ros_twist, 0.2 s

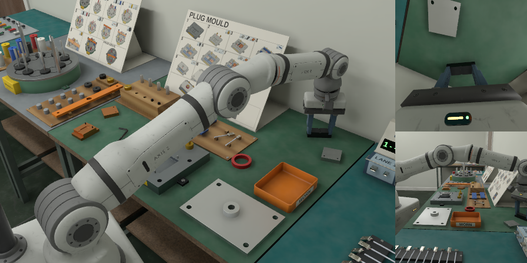R 816 58 23, 5 6 -100, -78 63 0, 50. Camera -23 -626 729, 43 71 -56, 84 -54 -4

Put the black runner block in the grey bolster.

twist: {linear: {x: -0.021, y: 0.008, z: 0.085}, angular: {x: 0.00, y: -0.04, z: 0.07}}
gripper: {position: 0.040}
